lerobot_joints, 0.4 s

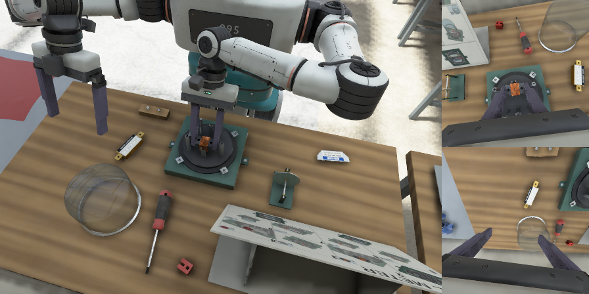R joints 93 67 -61 125 -92 106 65, 424 -301 1073, 38 -6 -92, 16 99 0, 128. L joints 103 9 -90 124 -100 93 113, 349 -16 969, 40 -1 -92, -3 -100 0, 48. Torso joints 338. Base. Camera 747 111 1586, -53 -11 -84, -22 97 1
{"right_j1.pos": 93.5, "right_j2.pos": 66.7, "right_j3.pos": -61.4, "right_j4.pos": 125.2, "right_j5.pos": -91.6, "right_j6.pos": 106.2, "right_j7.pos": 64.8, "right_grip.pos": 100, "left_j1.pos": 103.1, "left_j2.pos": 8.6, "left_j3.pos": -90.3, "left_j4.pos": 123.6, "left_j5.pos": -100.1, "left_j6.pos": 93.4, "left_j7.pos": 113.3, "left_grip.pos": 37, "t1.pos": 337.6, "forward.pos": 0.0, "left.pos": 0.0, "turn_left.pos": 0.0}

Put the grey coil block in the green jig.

{"right_j1.pos": 93.5, "right_j2.pos": 66.7, "right_j3.pos": -61.4, "right_j4.pos": 125.2, "right_j5.pos": -91.6, "right_j6.pos": 106.2, "right_j7.pos": 64.9, "right_grip.pos": 100, "left_j1.pos": 102.9, "left_j2.pos": 8.7, "left_j3.pos": -90.5, "left_j4.pos": 123.9, "left_j5.pos": -100.3, "left_j6.pos": 93.4, "left_j7.pos": 113.4, "left_grip.pos": 29, "t1.pos": 337.7, "forward.pos": 0.0, "left.pos": 0.0, "turn_left.pos": 0.0}
